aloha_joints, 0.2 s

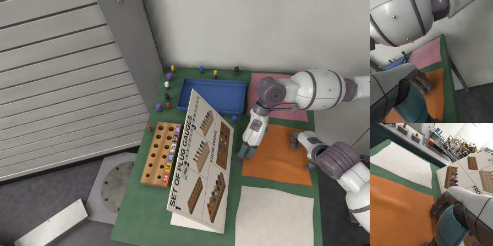R joints 39 20 -9 78 49 -77 -51, 759 -247 20, 5 -3 -100, 58 81 1, 72, tips 21 11 153, 29 104 155, 6 104 155. L joints 46 11 -56 91 50 -68 -27, 575 -197 20, 5 0 -100, -15 99 -1, 73, tips 21 -11 153, 30 -105 155, 6 -104 155. Torso joints 555. Base. Camera 911 193 945, 10 -53 -84, -99 3 -14
[0.802, 0.192, -0.971, 1.586, 0.872, -1.179, -0.475, 0.61, 0.021, -0.011, 0.153, 0.030, -0.105, 0.155, 0.006, -0.104, 0.155, 0.675, 0.347, -0.161, 1.356, 0.858, -1.348, -0.886, 0.61, 0.021, 0.011, 0.153, 0.029, 0.104, 0.155, 0.006, 0.104, 0.155, 0.555, 0.000, 0.000, 0.000]

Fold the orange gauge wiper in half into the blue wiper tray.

[0.799, 0.194, -0.968, 1.583, 0.875, -1.166, -0.486, 0.60, 0.022, -0.013, 0.154, 0.030, -0.104, 0.154, 0.006, -0.104, 0.154, 0.678, 0.347, -0.162, 1.353, 0.863, -1.348, -0.896, 0.60, 0.022, 0.012, 0.153, 0.030, 0.104, 0.155, 0.006, 0.104, 0.154, 0.554, 0.000, 0.000, 0.000]
